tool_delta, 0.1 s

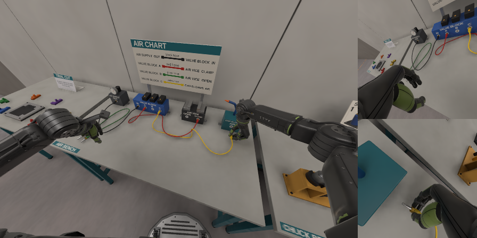R 322 576 439, -43 90 10, 86 44 -27, 8, tips 13 34 124, 23 57 125, 4 57 125, -11 43 56, -22 42 51. L -353 425 318, -1 100 0, 46 1 -89, 28, tips 15 -25 124, 24 -68 125, 7 -68 125, -10 -41 66, -21 -40 59. Base. Camera 628, 0 70 71, 100 0 0

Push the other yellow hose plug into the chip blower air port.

R528501500500500499492t501526489i498486494m500486492r500500500l500500500 L500500500500500500501t500500500i500500500m500500500r500500500l500500500 B500500500
